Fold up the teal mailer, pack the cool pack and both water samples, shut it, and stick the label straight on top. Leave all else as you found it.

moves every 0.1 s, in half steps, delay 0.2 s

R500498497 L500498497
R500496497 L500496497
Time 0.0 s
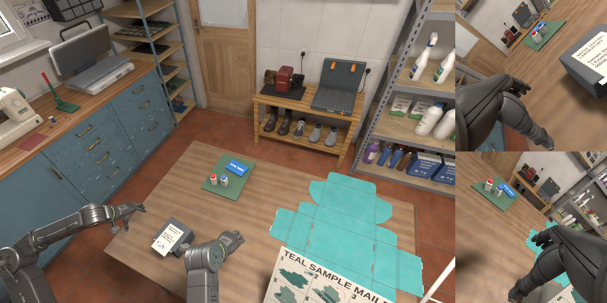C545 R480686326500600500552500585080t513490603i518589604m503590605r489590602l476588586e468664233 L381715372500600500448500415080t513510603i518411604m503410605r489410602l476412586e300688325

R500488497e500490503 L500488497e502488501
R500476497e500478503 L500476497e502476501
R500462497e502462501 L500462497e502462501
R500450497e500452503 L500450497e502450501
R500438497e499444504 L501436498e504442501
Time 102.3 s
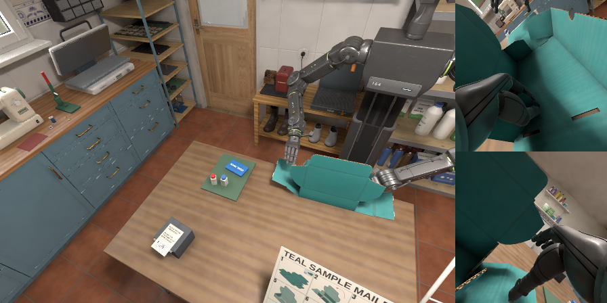C545 R556711434481580443476440423080t512490603i518589604m503590605r489590602l477588586e579675549 L614740401494600504599506485000t514465603i517454605m503457602r490461601l477457591e702659397

R481502426
R483504430
R486506442
R500502497
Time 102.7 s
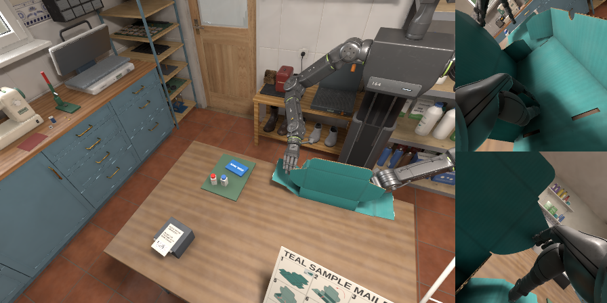C545 R552710421482582445475442422080t512490603i517588604m503589605r489590602l477588586e574675536 L614740401494600504599506485000t514465603i517454605m503457602r490461601l477457591e702659397

R515498564i501502499
R528496619497500500500
R534500648494500501500
R536508658490500503500
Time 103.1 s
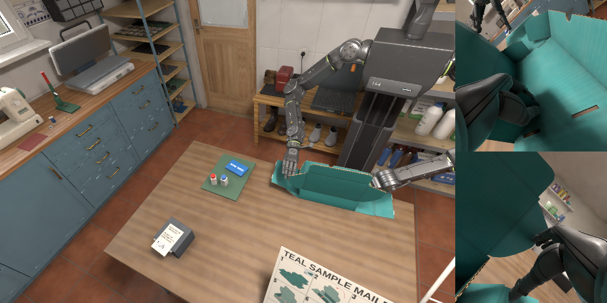C545 R551710418482581445476442422080t512490603i517589604m503589605r489590602l477588586e574675533 L613740401494600504599506485000t514464603i517453605m503457602r490461601l477457591e702659397

R537518661489500504500i500503499
R534532661485500506500i500503499
R529544657484500508500
R521562641481500508500
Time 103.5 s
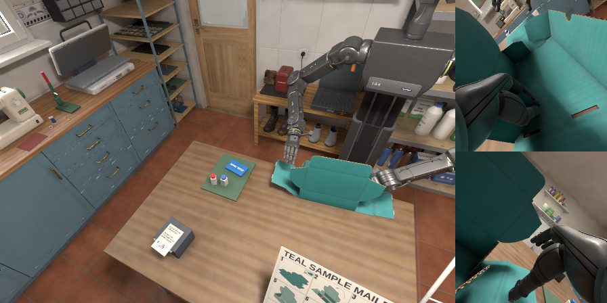C545 R557711440481579442476439425080t512490603i518587605m503590605r489590602l477588586e584675555 L613740401494600504599506485000t514464603i517453605m503457602r490461601l477457591e702659397

R512580620480502507500e642536532
R501602586478502509500e618556484
R492620554477502508500e589570442
R485636524477502508500
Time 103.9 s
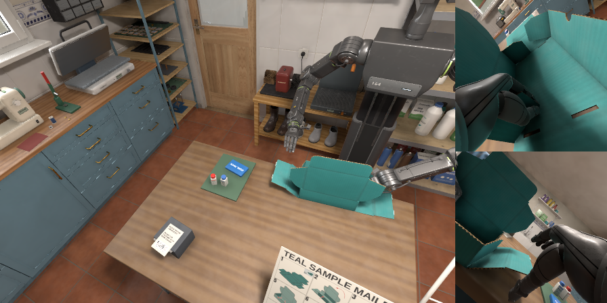C545 R560719462479572434478431431080t512489603i518588604m503590605r489590602l477588586e606678568 L613740401494600504599506485000t514464603i517453605m503457602r490461601l477457591e702659397

R481636506477502508500
R487602498484502505500
R494558495
R500524497497502500500
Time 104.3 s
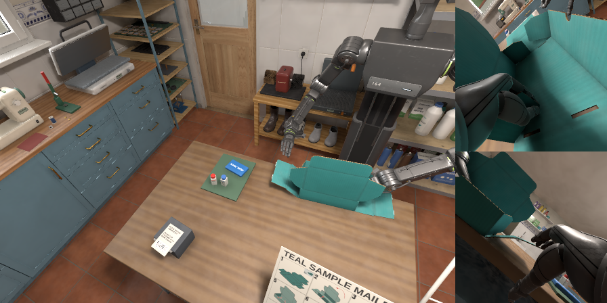C545 R558738468475562425482421441080t512489603i518588604m503590605r489590602l477588586e616689556 L613740401494600504599506485000t514464603i517453605m503457602r490461601l477457591e702659397

hold
hold
hold
R488496473499498502500
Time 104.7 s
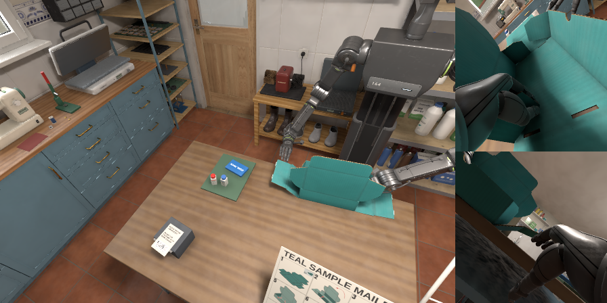C545 R557745467474558423482419445080t512489603i518588604m503590605r489590602l477588586e616692549 L613740401494600504599506485000t514464603i517453605m503457602r490461601l477457591e702659397

R476492449496496502500
R470486430493494502500
R471478428
R488464443500496500500
